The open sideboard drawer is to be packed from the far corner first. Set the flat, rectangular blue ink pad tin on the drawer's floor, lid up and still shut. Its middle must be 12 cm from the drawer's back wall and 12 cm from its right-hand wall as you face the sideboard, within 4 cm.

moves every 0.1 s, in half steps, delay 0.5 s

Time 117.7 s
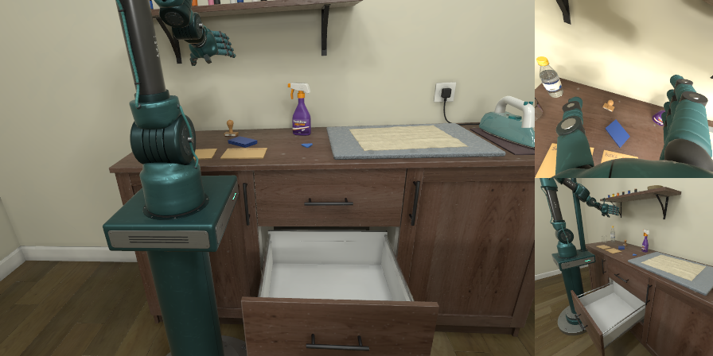C523 R449512575511536593595467502126t500424645i535574647m512574647r488574647l465574647

hold
R504504498497502503500
R510512498492502506500
R518520496487504510500
R526528495481506517500
R533534492477510521500
R538540492473510523500
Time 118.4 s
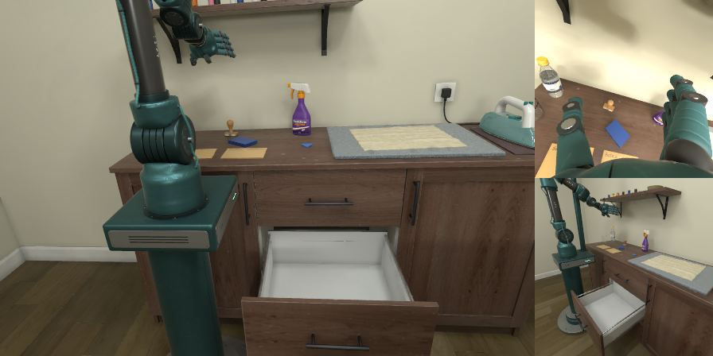C523 R449512575511537592595468502126t500424645i535574647m512574647r488574647l465574647

R540548491471510524500
R544552491472510526500
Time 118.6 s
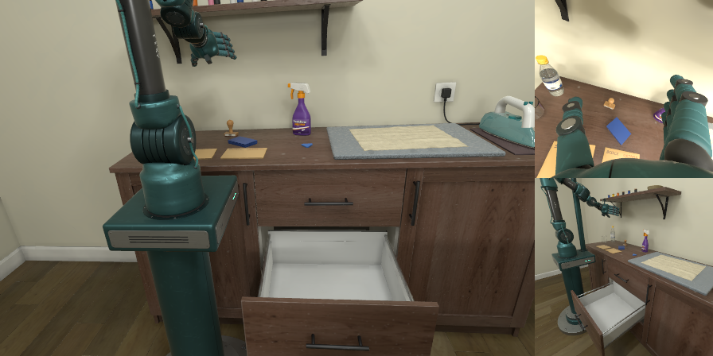C523 R451514574510541591596471502126t500424645i535574647m512574647r488574647l465574647

R548554490472512526500
R552560490472512526500
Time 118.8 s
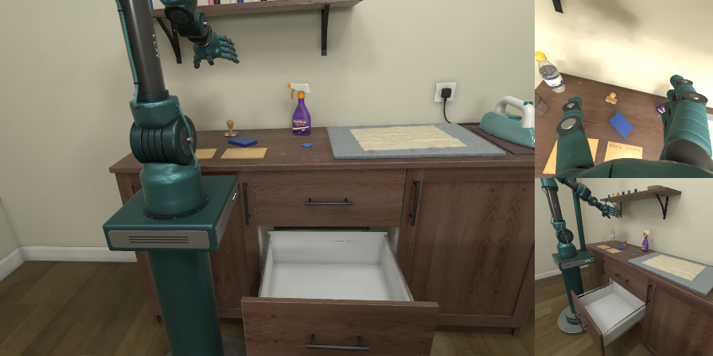C523 R454517573510548587598478501126t500424645i535574647m512574647r488574647l465574647

R555568491473512527500
R558574492474512529500
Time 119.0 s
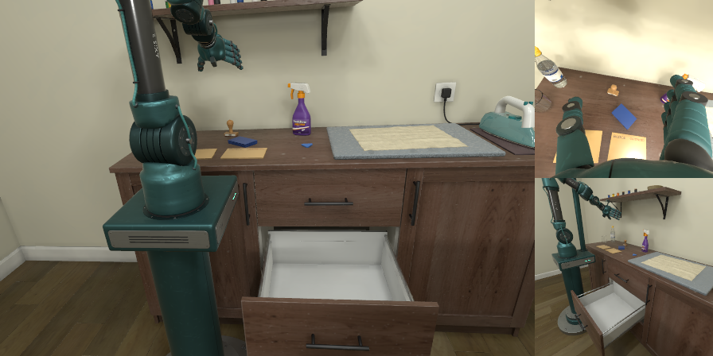C523 R457521573509555583599484500126t500424645i535574647m512574647r488574647l465574647

R556582499475512528500
R554590504475512527500
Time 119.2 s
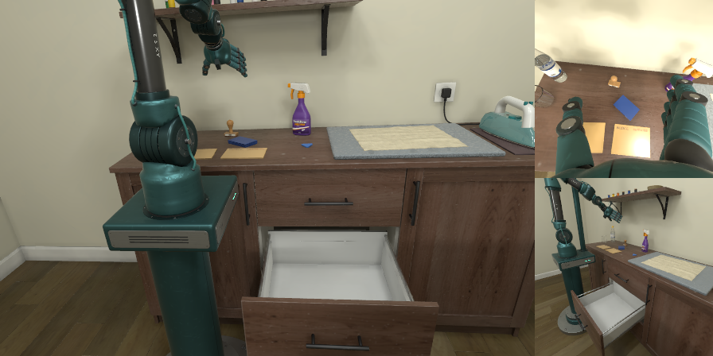C523 R461526572507564577600493497126t500424645i535574647m512574647r488574647l465574647

R545598513474514525500
R533602520473516523500
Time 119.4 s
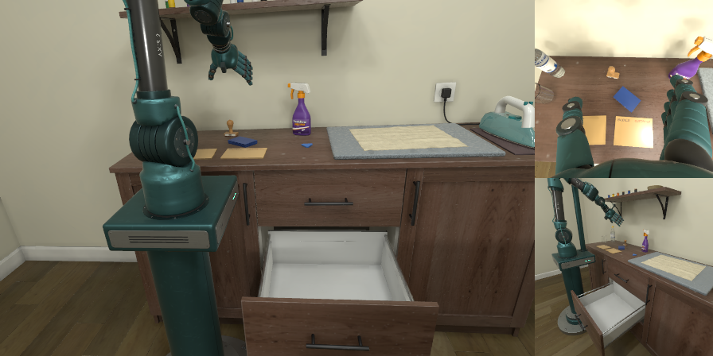C523 R466532570504571570600502493126t500424645i535574647m512574647r488574647l465574647

R517596528471518519500
R499588533471520513500
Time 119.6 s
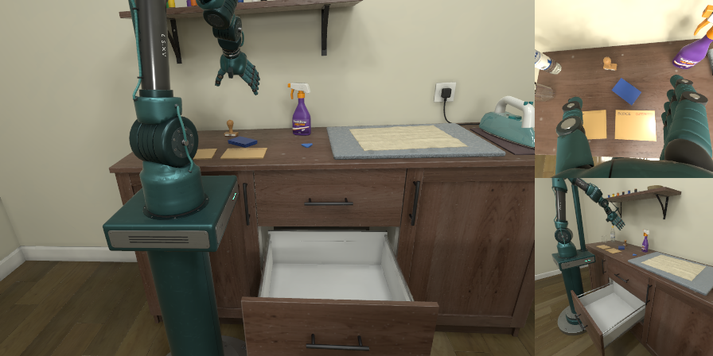C523 R472540570499577563599511488126t500424645i535574647m512574647r488574647l465574647

R485576535468524508500
R475562533469524503500
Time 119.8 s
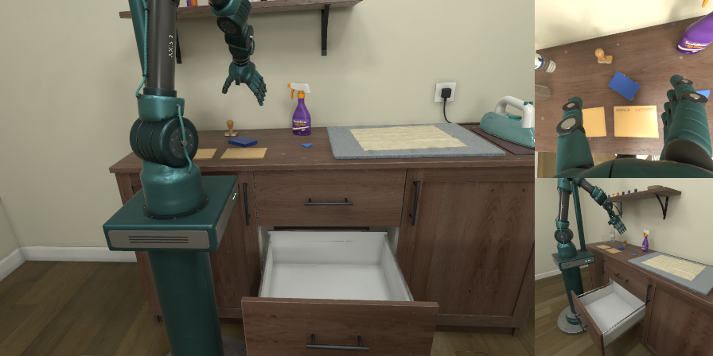C523 R478552570493583555596521481126t500424645i535574647m512574647r488574647l465574647

R470550531469524499500
R468544527468524497500
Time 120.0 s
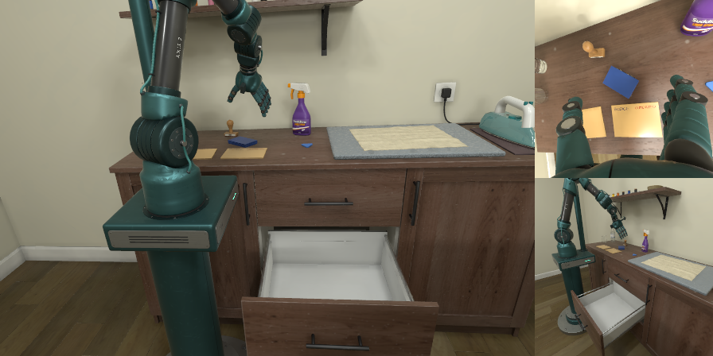C523 R480560572490587549594524475126t500424645i535574647m512574647r488574647l465574647

R468540525470524496500
R469538523472524497500
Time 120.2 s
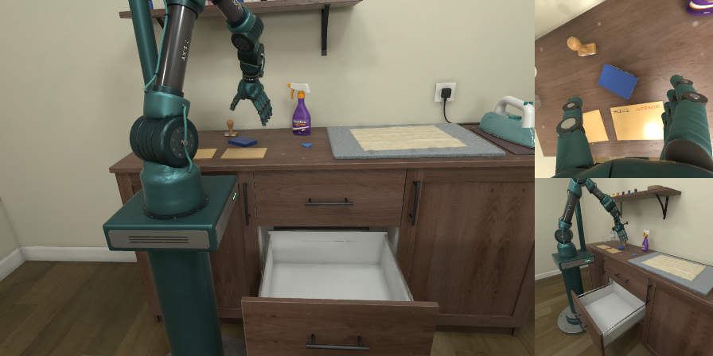C523 R479570576490592538590525463126t500424645i535574647m512574647r488574647l465574647

R474536520477522497500
R480534518479518498500
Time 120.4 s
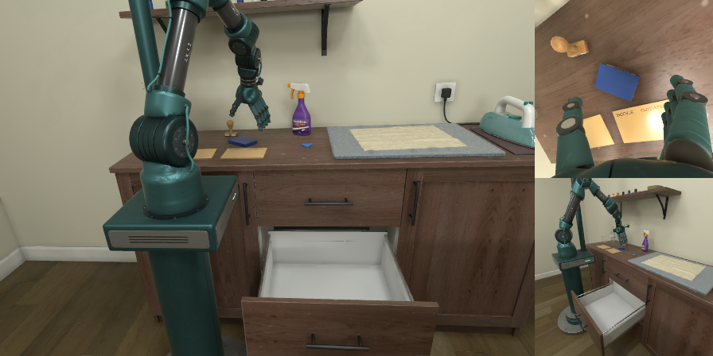C523 R477575578492595531587522456126t500424645i535574647m512574647r488574647l465574647

R485530515484516498500
R488524512488512499500
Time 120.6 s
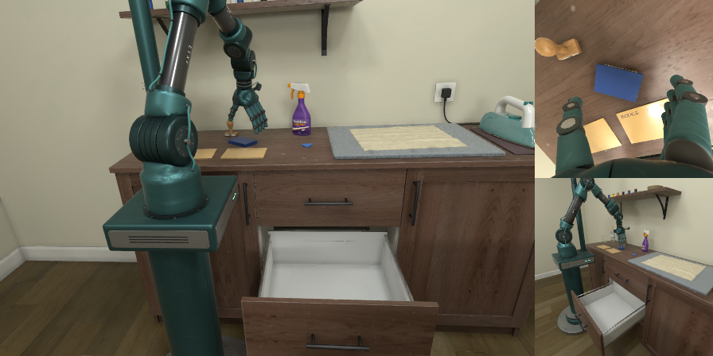C523 R474579581495598520583516446126t500424645i535574647m512574647r488574647l465574647

R494516507493508499500
R497508503
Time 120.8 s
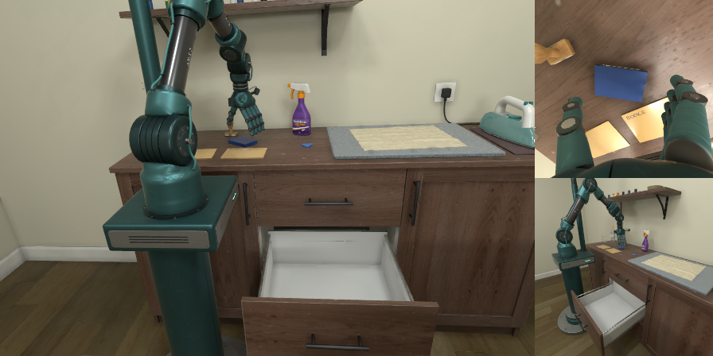C523 R470583583498599510577508437126t500424645i535574647m512574647r488574647l465574647

hold
hold
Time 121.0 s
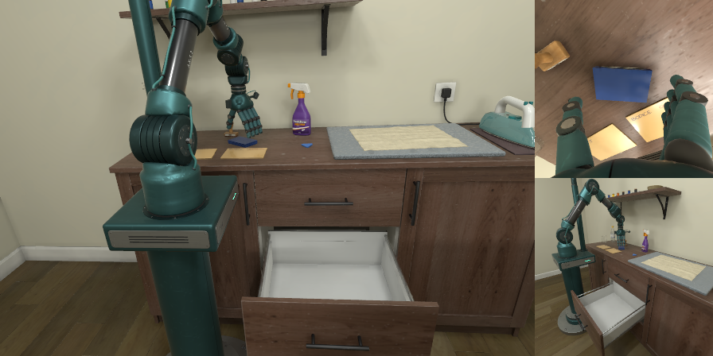C523 R469586585498600505574505433126t500424645i535574647m512574647r488574647l465574647

hold
hold
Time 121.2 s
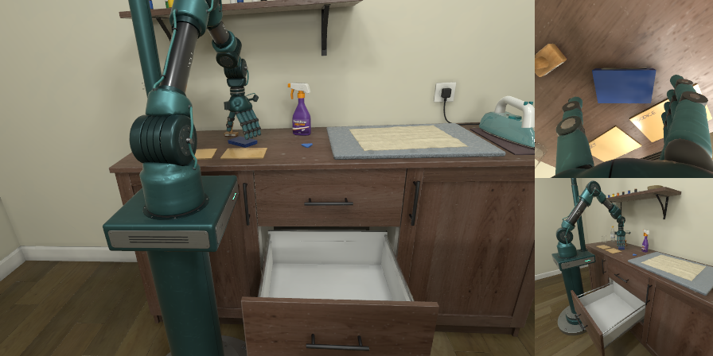C523 R468589586499600501571501430126t500424645i535574647m512574647r488574647l465574647

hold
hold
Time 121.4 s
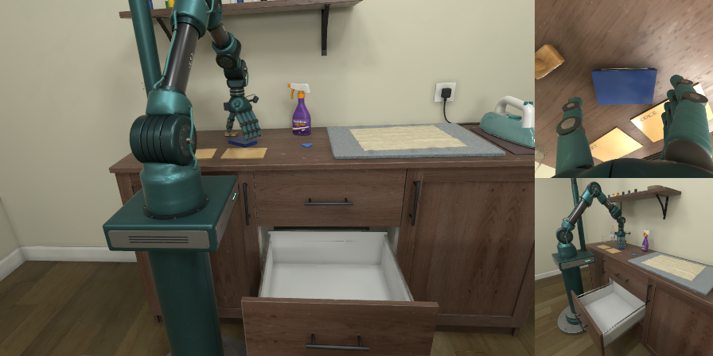C523 R468589586499600501571501430126t500424645i535574647m512574647r488574647l465574647

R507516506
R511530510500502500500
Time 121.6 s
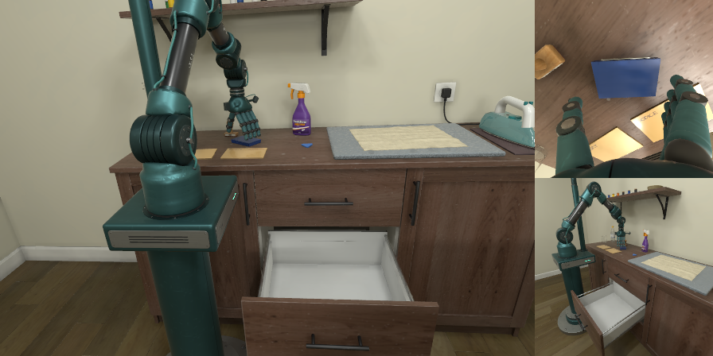C523 R468589586499600501571501430126t500424645i535574647m512574647r488574647l465574647

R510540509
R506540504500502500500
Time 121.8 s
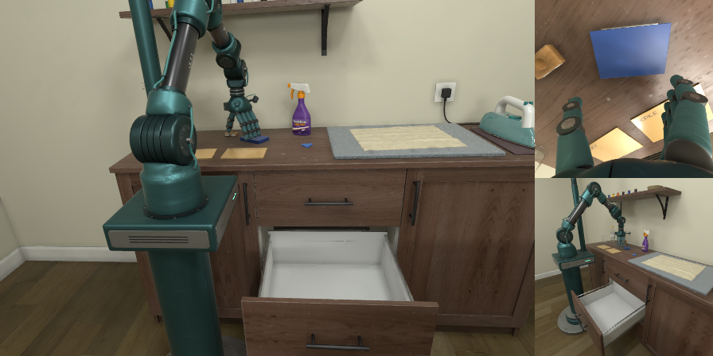C523 R468589586499600501571501430126t500424645i535574647m512574647r488574647l465574647

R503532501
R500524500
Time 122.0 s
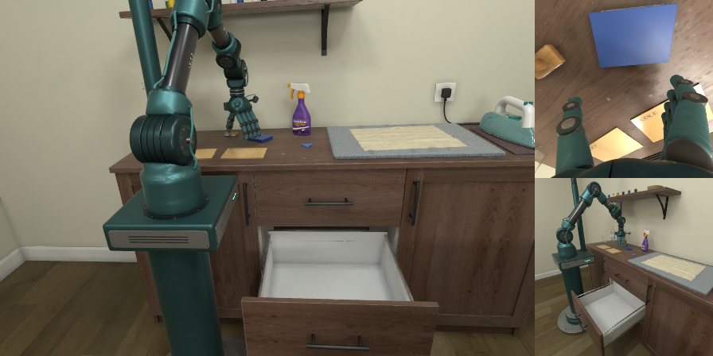C523 R468589586499600501571501430126t500424645i535574647m512574647r488574647l465574647

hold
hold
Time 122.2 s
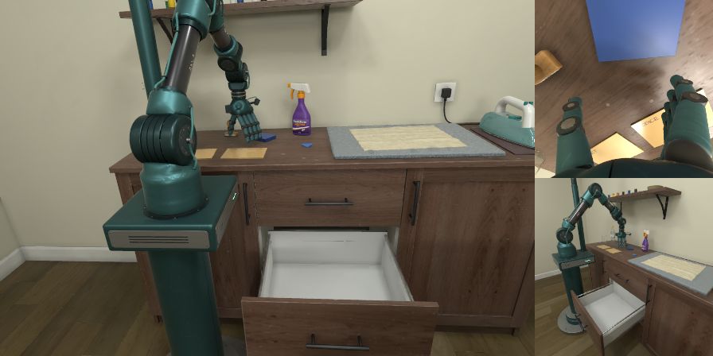C523 R469592587499600501571501429126t500424645i535574647m512574647r488574647l465574647

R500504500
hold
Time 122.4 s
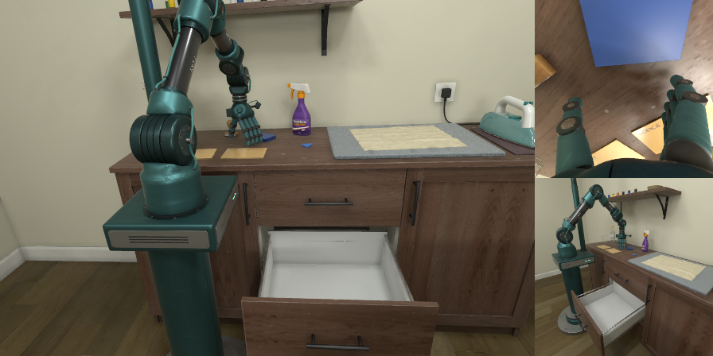C523 R470596587499600501570501429126t500424645i535574647m512574647r488574647l465574647

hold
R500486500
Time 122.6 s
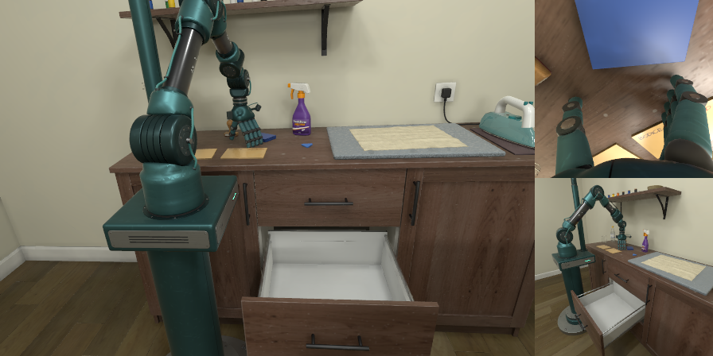C523 R470598587499600501570501429126t500424645i535574647m512574647r488574647l465574647

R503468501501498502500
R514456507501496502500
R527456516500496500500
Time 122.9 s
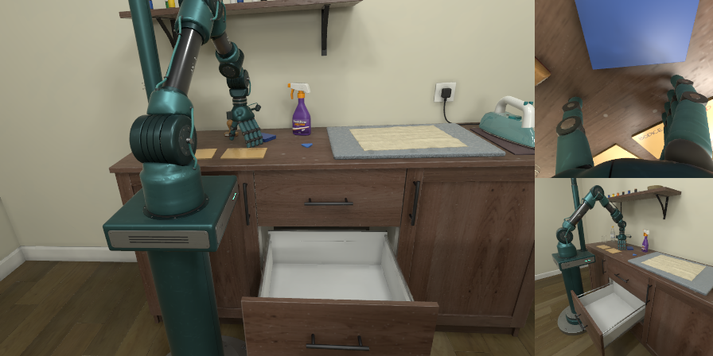C523 R470598587500600500570501429126t500424645i535574647m512574647r488574647l465574647

R546470530500494500500
R562486540500494500500
R568500544
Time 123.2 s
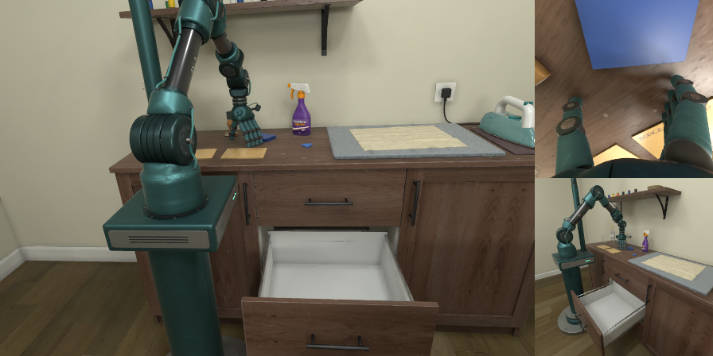C523 R470597587500600500570501429126t500424645i535574647m512574647r488574647l465574647

R564504541500498500500
R550516533
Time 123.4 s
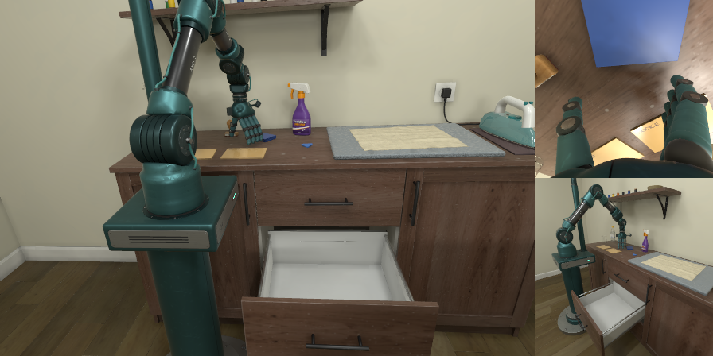C523 R471593588499600501571501430126t500424645i535574647m512574647r488574647l465574647

R537528525502498499500
R520536515
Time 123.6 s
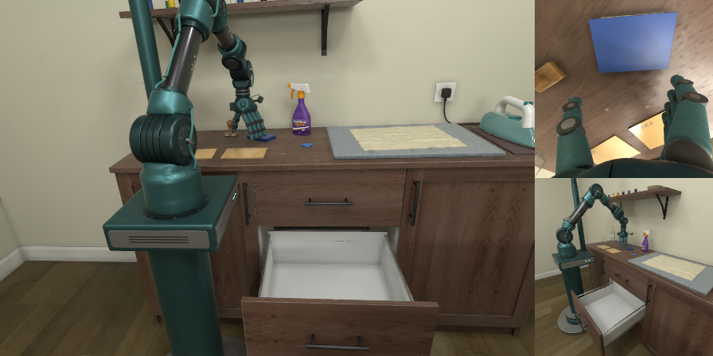C523 R476589592499600501573501432126t500424645i535574647m512574647r488574647l465574647

R509536505
R502530499
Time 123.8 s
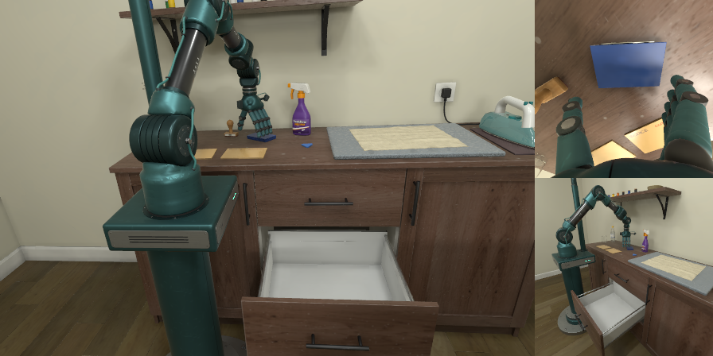C523 R483589596499600500574501432126t500424645i535574647m512574647r488574647l465574647

R500522500
R500510500
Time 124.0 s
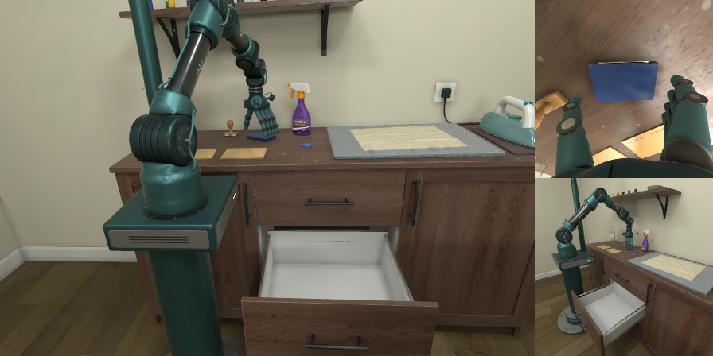C523 R488591599499600500574501433126t500424645i535574647m512574647r488574647l465574647

R500504500
hold
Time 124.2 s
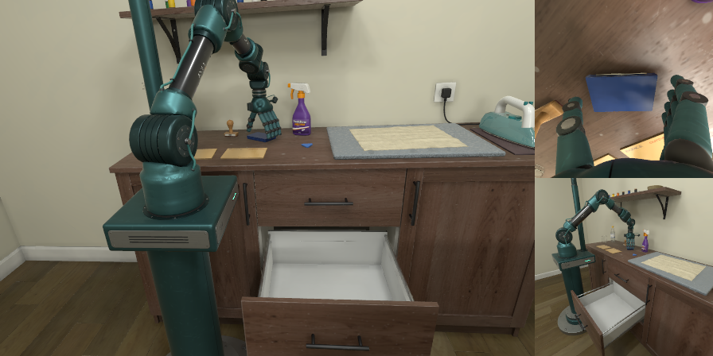C523 R489594600499600501574501433126t500424645i535574647m512574647r488574647l465574647

hold
Rt500503500i500496500m500496500r500496500l500496500
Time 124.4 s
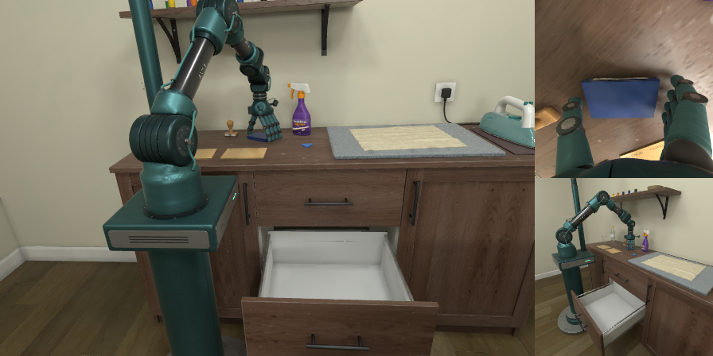C523 R490597600499600501574501433126t500424645i535574647m512574647r488574647l465574647

Rt500507500i500493500m500493500r500493500l500493500
Rt500510500i500490500m500490500r500490500l500490500
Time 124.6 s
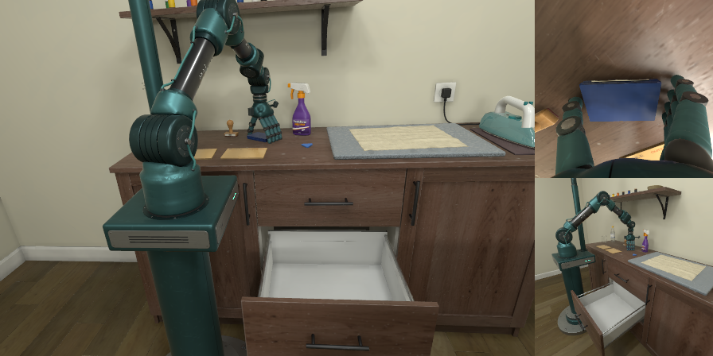C523 R490598600500600501574501433126t500424645i535574646m512574646r488574646l465574646

Rt500511499i500489500m500489500r500489500l500488500
Rt500510499i500488500m500488500r500488500l500488500
R498504501t500508499i500489500m500489500r500489500l500488500
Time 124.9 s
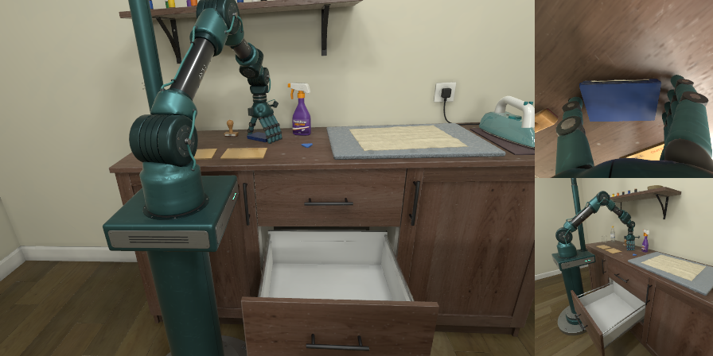C523 R490598600500600501574501433126t500424645i535574646m512574646r488574646l465574646

Rt500504500i500494500m500494500r500494500l500493500
R498504501501500502500t500499502i500499501m500499501r500499501l500498501
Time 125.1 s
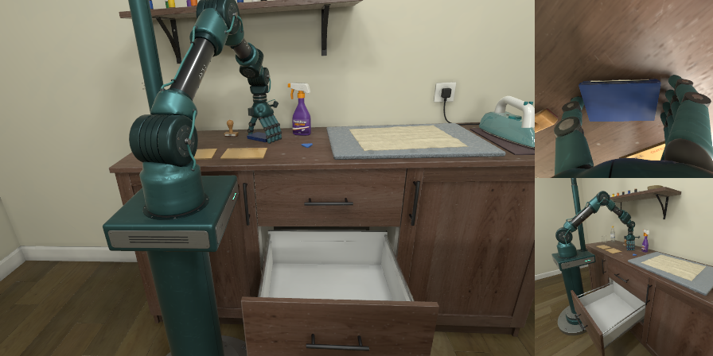C523 R490598600500600501574501433120t500430645i535568646m512569646r488569646l465569646

Rt500506503i500498501m500498501r500498501l500498501
Rt500513504i500497502m500496502r500496502l500496502
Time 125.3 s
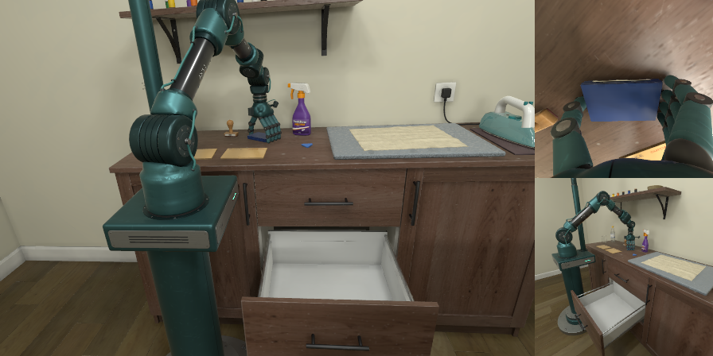C523 R490598600500600501574500433108t500435644i535562646m512562646r488562646l465562646

R500502500t500514503i500496501m500496501r500496501
R500496500t500515502i500493501m500493501r500492501l500492501
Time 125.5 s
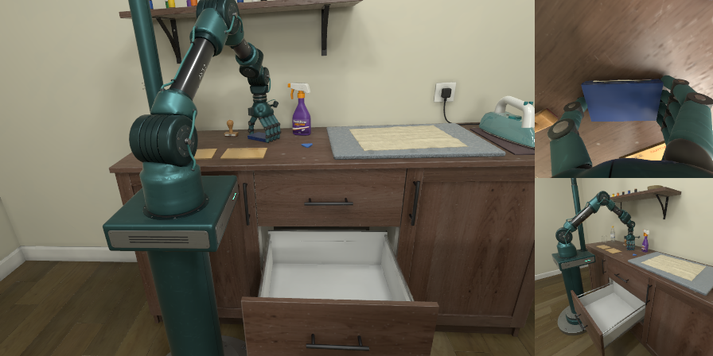C523 R490598600500600500574500433106t500434644i535559646m512559646r488560646l465559646

R501482497i500492501m500492501
R502466495
R505454491
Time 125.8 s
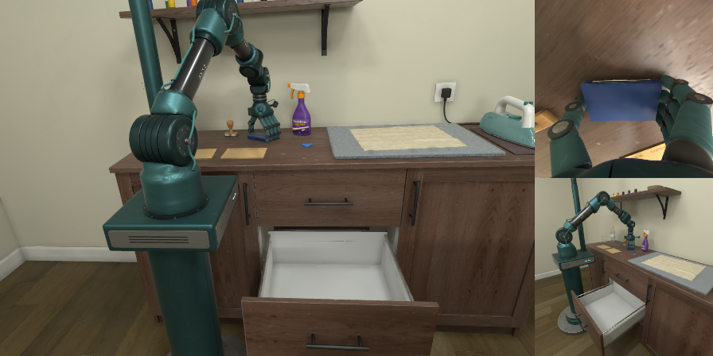C523 R490598600500600500574500433108t500433645i535560646m512560646r488560646l465560646

R508450483t500514502r500494501
R510458483
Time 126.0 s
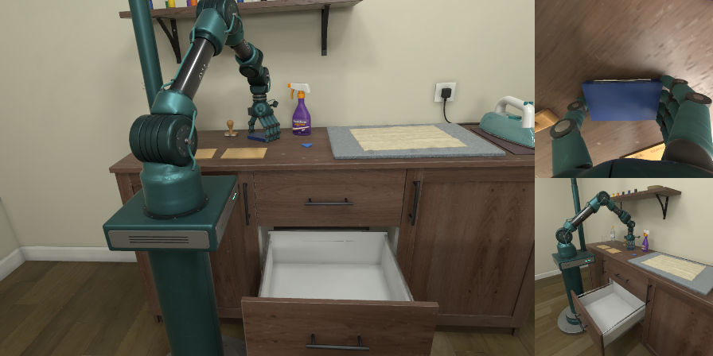C523 R490598600500600500574501433105t500436646i535560647m512560647r488560647l465560647

hold
R501494497
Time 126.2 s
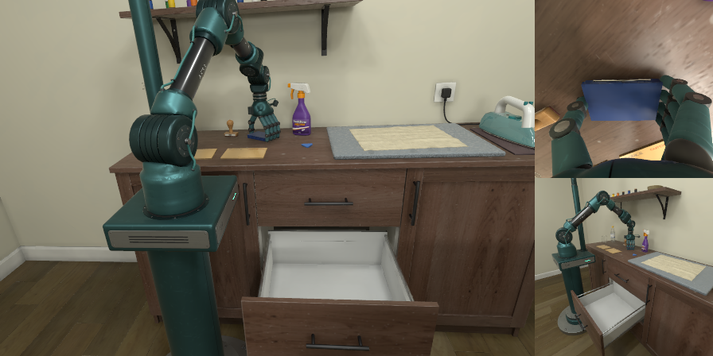C523 R490595600499600501574501433105t500435645i535559647m512559647r488559646l465559646

hold
hold
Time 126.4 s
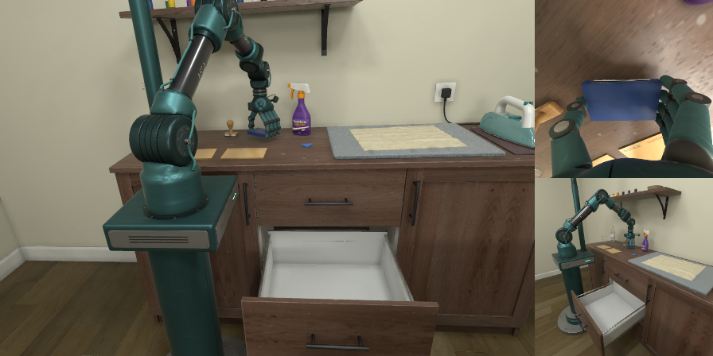C523 R491590599499600501574501433105t500435645i535558647m512559647r488559646l465559646

R492492486502496495500
R485486467506490489500
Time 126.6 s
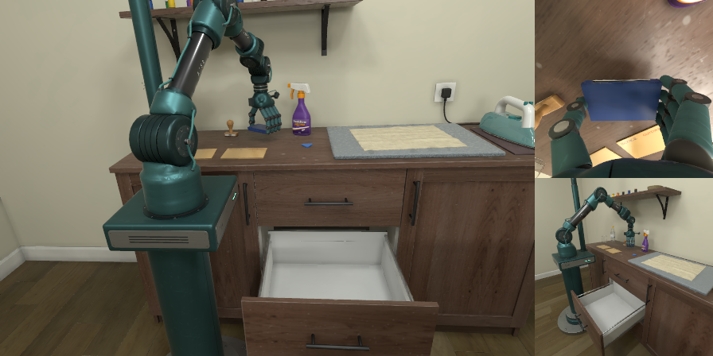C523 R491587597499600501574501433105t500435645i535558647m512559647r488559647l465559646

R484482444510484483500
R493482424513480481500
R510486406516480482500
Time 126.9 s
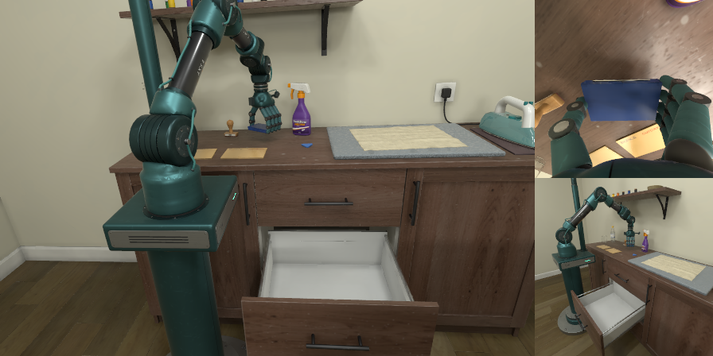C523 R491587597499600501574501433105t500435645i535558647m512559647r488559647l465559646

R530492397517484484500
R549498395514488487500
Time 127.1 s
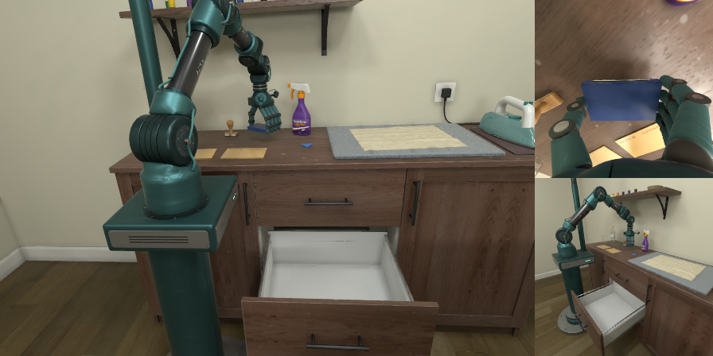C523 R490586596501600502575500434105t500435645i535558647m512559647r488559647l465559646

R558500400510492493500
R565502401509496496500
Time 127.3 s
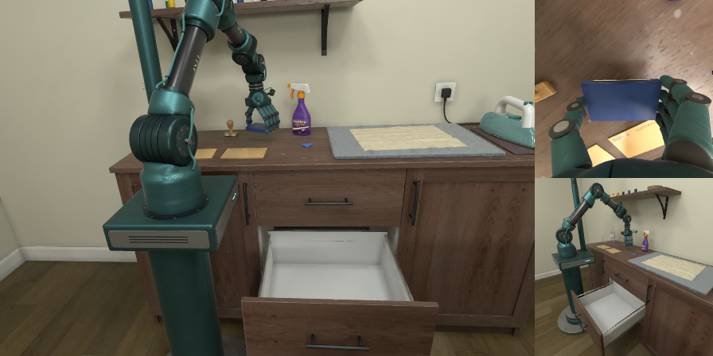C523 R489584588509599508580498441105t500435645i535558647m512559647r488559647l465559646

R565502401507498497500
R563500400505500498500
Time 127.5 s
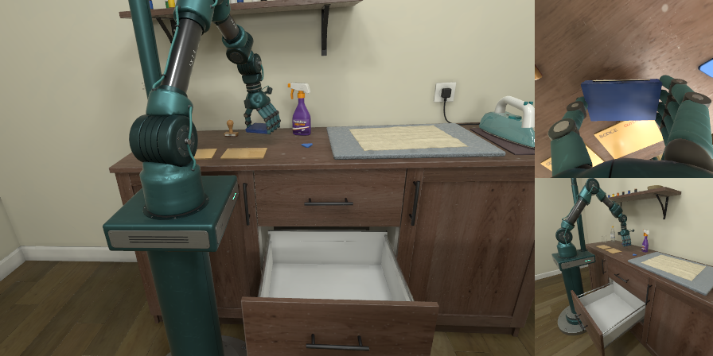C523 R492583577514598514584496445105t500435645i535558647m512559647r488559647l465559646

R561498401505502498500
R555496399505504498500
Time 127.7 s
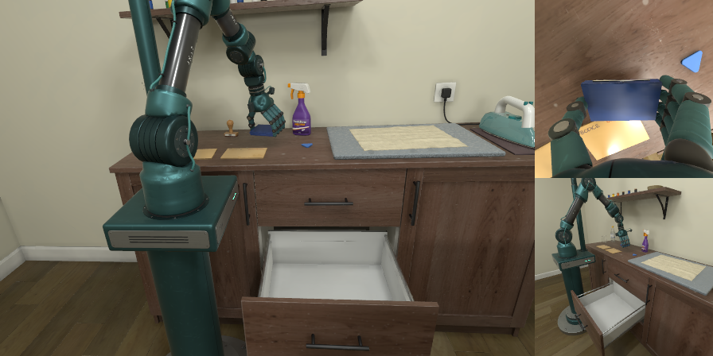C523 R496583570516597518585496448105t500435645i535558647m512559647r488559647l465559646

R552494396505504496500
R547494394502506495500
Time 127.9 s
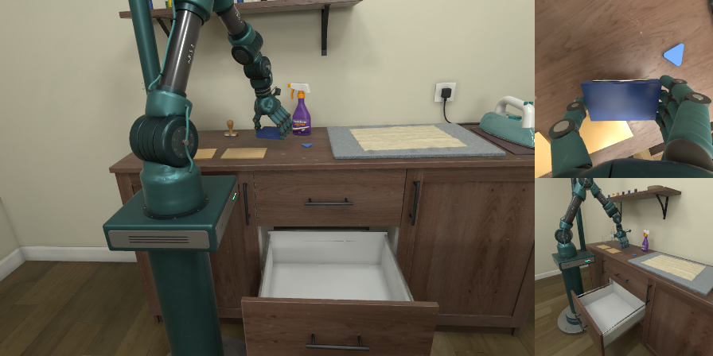C523 R504583558517596522586497449105t500435645i535558647m512559647r488559647l465559646

R543494391500508496500
R540498388499508494500
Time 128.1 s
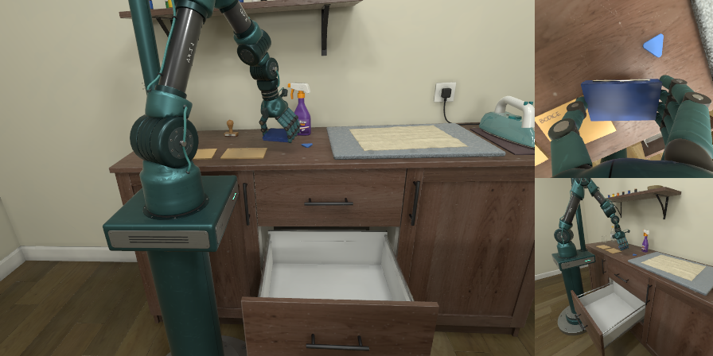C523 R511583548518595524586497448105t500435645i535558647m512559647r488559647l465559646

R538504389499510494500
R535514392499510494500
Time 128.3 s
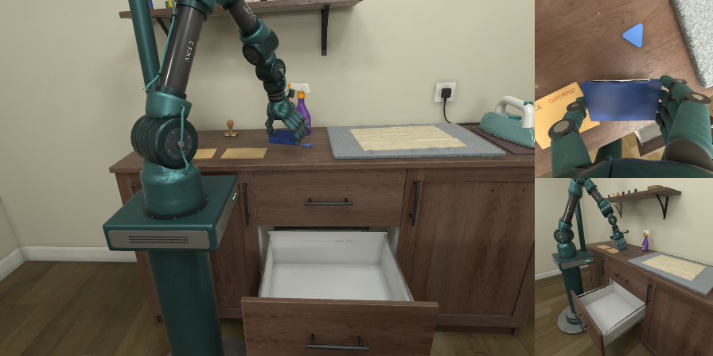C523 R515583540519595525585497447105t500435645i535558647m512559647r488559647l465559646

R536522394498512495500
R536536399498514495500
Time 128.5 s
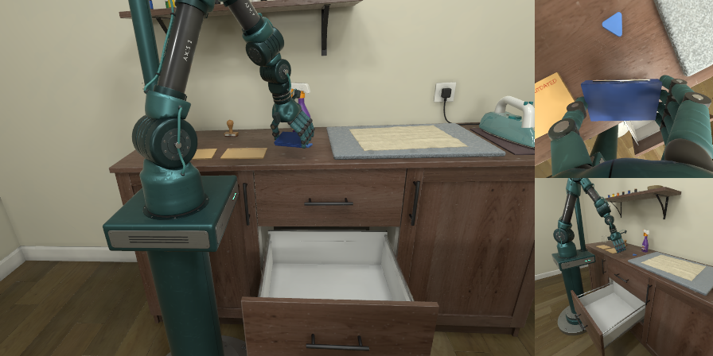C523 R520582527521594526583496445105t500435645i535558647m512559647r488559647l465559646

R536552405497516497500
R538570419497516497500i500495500m500494500l500494501
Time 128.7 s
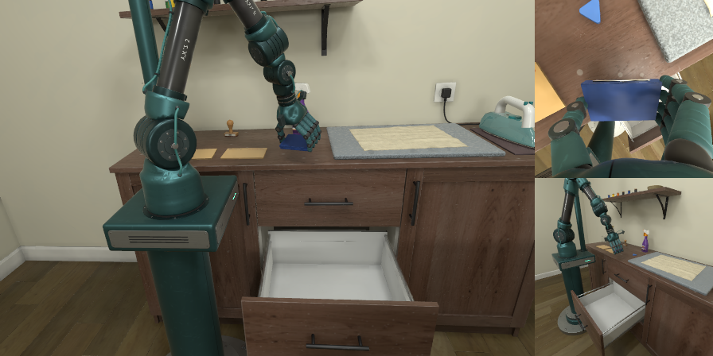C523 R524582516524594525582494443105t500435645i535558647m512559647r488559647l465559646

R536584434497516499500
R533596452498516501500
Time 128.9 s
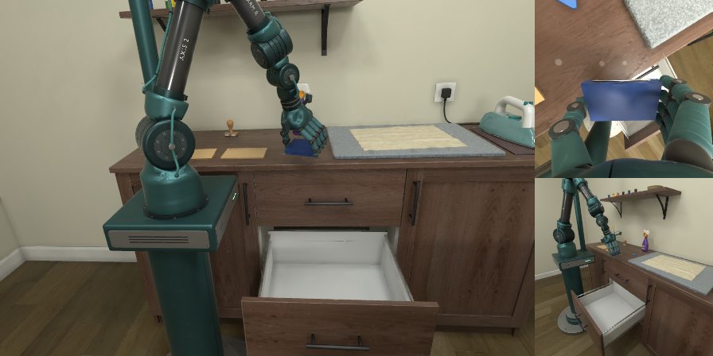C523 R528585505527593524579493440105t500435645i535558647m512559647r488559647l465559646

R532604464498516501500
R531610475498514501500
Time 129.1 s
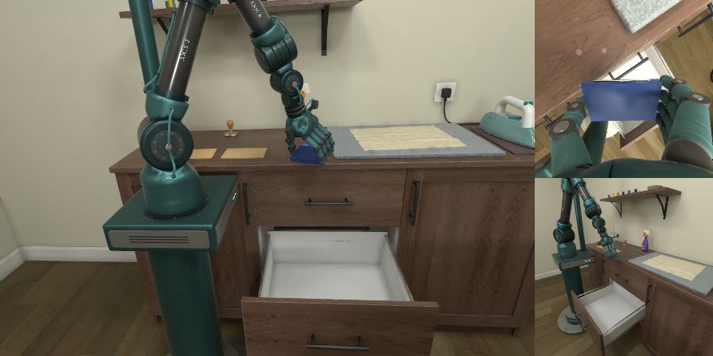C523 R531588498529593523577492436105t500435645i535558647m512559647r488559647l465559646

R528610483497512503500
R526612489498512505500
